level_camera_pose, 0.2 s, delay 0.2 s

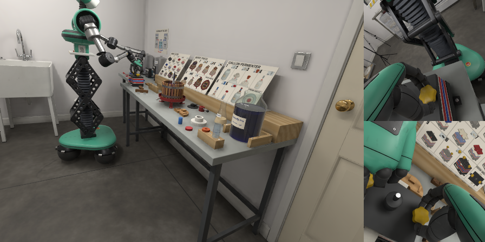R -421 276 1978, -1 100 1, 88 0 48, 30, tips 15 23 124, 24 69 125, 6 69 125, -10 42 56, -22 42 51. L -488 278 2095, 1 100 -2, 67 0 75, 30, tips 16 -23 125, 24 -69 125, 6 -67 125, -10 -42 56, -22 -42 51. Base. Camera 1184, 4 35 94, 99 -10 0
R395569744499600501588500548030t500500500i500500500m500500500r500500500l500500500 L378569774501600498567500575030t500500500i500500500m500500500r500500500l500500500 B500500500

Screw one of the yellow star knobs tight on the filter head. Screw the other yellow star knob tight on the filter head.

R395569745501600501596499528016t502519495i498492498m500490496 L378570774500600499581500559015t502479495i499510497m500510496l501501501
